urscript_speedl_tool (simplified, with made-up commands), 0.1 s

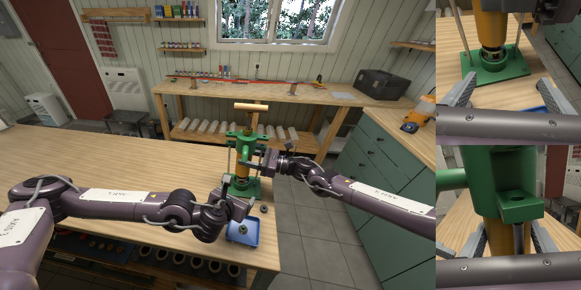R 98 414 473, -93 5 38, 38 0 93, 58. L 70 477 348, 44 52 74, 86 0 -51, 90. Base. Camera 588, 0 60 80, 100 0 0

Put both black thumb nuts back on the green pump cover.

right: speedl(in_tool([-0.031, -0.002, 0.003, 0.00, 0.00, 0.00]), a=5)
right: rq_move(145)
left: speedl(in_tool([0.000, 0.000, 0.000, 0.00, 0.00, 0.00]), a=5)
left: rq_move(46)
set_base([0.000, 0.000, 0.00])
